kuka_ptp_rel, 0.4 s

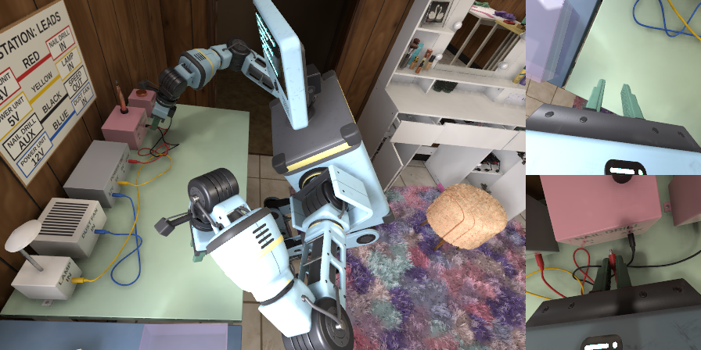R joints 151 28 -108 88 88 -72 60, 669 -144 72, 42 -1 -91, 2 -100 2, 11. L joints 155 79 -85 123 102 -108 63, 422 393 142, 18 6 -98, 31 -95 0, 30. Torso joints 215. Base. Camera 349 698 729, -10 -69 -72, -99 1 14

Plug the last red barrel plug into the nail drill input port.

R: PTP_REL {A1 -1.86, A2 -4.19, A3 -0.37, A4 -2.89, A5 -0.77, A6 1.11, A7 1.74}
R: GRIP(0.2)
L: PTP_REL {A1 -0.11, A2 0.03, A3 -0.08, A4 0.09, A5 -0.08, A6 0.12, A7 0.03}
SET_torso({t1 0.9})
